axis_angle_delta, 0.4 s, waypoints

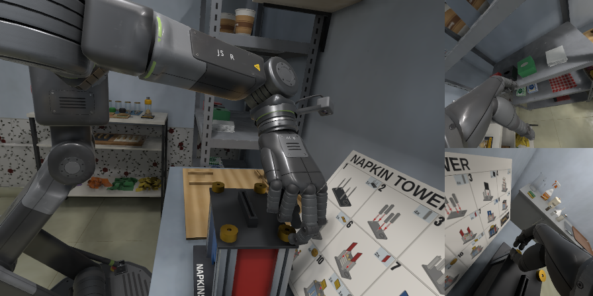R 286 -648 194, 1 -1 -100, -21 -98 1, 8, tips 26 43 120, 25 65 125, 6 67 125, -10 40 61, -21 40 55. L 340 424 400, 0 0 -100, -100 0 0, 96, tips 15 12 123, 21 -106 124, 4 -106 125, -13 -107 122, -28 -104 102. Base. Camera 39 -859 399, 46 83 -30, 88 -46 9

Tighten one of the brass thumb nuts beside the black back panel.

right position: -0.5 0.6 1.5; rotation: 0.55 0.46 0.70 1.5; gripper: 3.8; thumb: -1.2 -2.2 0.5; index: -0.1 0.6 0.1; middle: 0.0 0.6 0.0; ring: -0.1 0.0 0.5; little: 0.0 0.0 0.5
left position: -0.2 0.1 0.0; rotation: -0.45 -0.89 -0.01 0.1
base: 0.0 0.0 0.0
